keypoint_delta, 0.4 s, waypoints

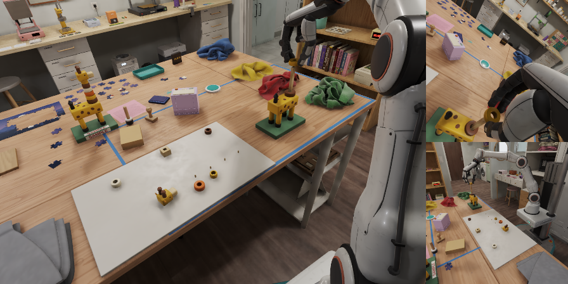R 255 322 833, -3 100 4, -55 -5 84, 28, tips 21 39 177, 34 88 179, 8 88 178, -14 60 80, -31 60 73. Base. Camera 586, -4 63 78, 100 7 0

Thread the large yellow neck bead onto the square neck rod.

R500540502491500509507502484t502518496i499491497m500494498r500500500l501500500 B500500500
